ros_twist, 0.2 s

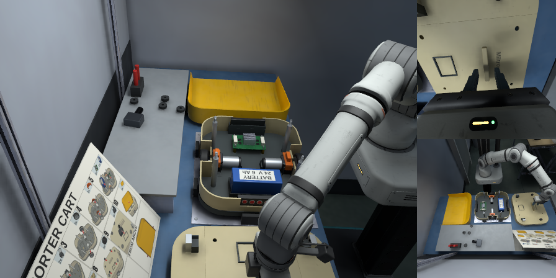R 521 519 111, 1 0 -100, -5 100 0, 36. Base. Camera 664 857 769, -3 -78 -63, -100 -1 6

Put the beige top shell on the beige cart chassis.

twist: {linear: {x: -0.001, y: 0.000, z: -0.020}, angular: {x: 0.00, y: 0.00, z: 0.00}}
gripper: {position: 0.036}
cmd_vel: {linear: {x: 0.000, y: 0.000}, angular: {z: 0.00}}
